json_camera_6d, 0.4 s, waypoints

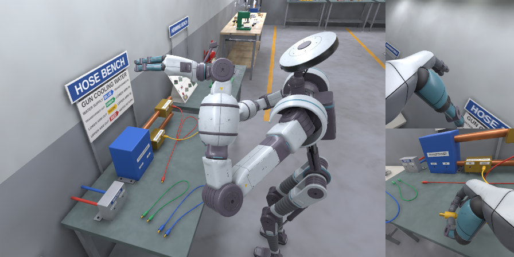R 120 125 1536, -8 99 -8, -98 -6 19, 2, tips 23 41 133, 28 71 134, 9 56 79. L -142 -227 870, -76 -7 64, 64 -5 76, 119, tips 21 14 152, 30 -130 154, 6 -130 154. Base. Camera 1058, -4 -82 -57
{"right": {"position": [0.120, 0.125, 1.536], "rotation": [-0.182, -0.089, -0.979, -0.980, -0.061, 0.188], "gripper": 0.002, "thumb": [0.023, 0.041, 0.133], "index": [0.028, 0.071, 0.134], "middle": [0.009, 0.056, 0.079]}, "left": {"position": [-0.142, -0.227, 0.870], "rotation": [0.017, -0.997, -0.081, 0.645, -0.051, 0.763], "gripper": 0.119, "thumb": [0.021, 0.014, 0.152], "index": [0.030, -0.130, 0.154], "middle": [0.006, -0.130, 0.154]}, "base": [0.000, 0.000, 0.000]}

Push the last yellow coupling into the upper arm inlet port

{"right": {"position": [0.077, 0.057, 1.542], "rotation": [-0.441, -0.109, -0.891, -0.871, -0.187, 0.454], "gripper": 0.000, "thumb": [0.027, 0.061, 0.122], "index": [0.032, 0.052, 0.124], "middle": [0.009, 0.056, 0.079]}, "left": {"position": [-0.143, -0.226, 0.871], "rotation": [0.017, -0.997, -0.081, 0.645, -0.051, 0.763], "gripper": 0.119, "thumb": [0.021, 0.013, 0.152], "index": [0.030, -0.130, 0.154], "middle": [0.006, -0.130, 0.154]}, "base": [0.000, 0.000, 0.000]}
